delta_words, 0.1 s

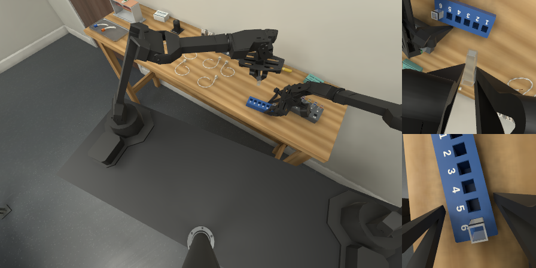R 314 644 465, -41 89 21, 47 0 88, 60. L 239 504 515, 31 92 23, -87 18 46, 12. Camera 1486, 0 89 45, 100 0 0

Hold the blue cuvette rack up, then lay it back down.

R down 8 near 1 tipnear 1 open 1 L right 0 close 3
